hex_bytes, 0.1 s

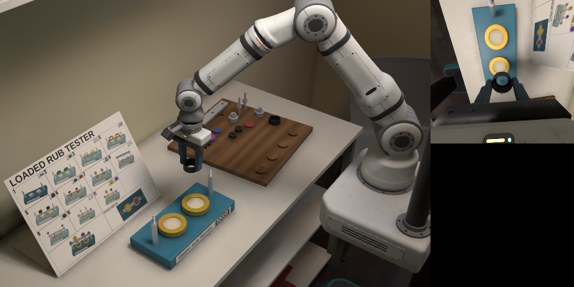R -61 994 1284, 0 100 1, -81 -1 59, 44. Base. Camera 1203, 0 58 81, 100 -1 0

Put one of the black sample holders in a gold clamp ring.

92A7E77E5800800800AEF800800800
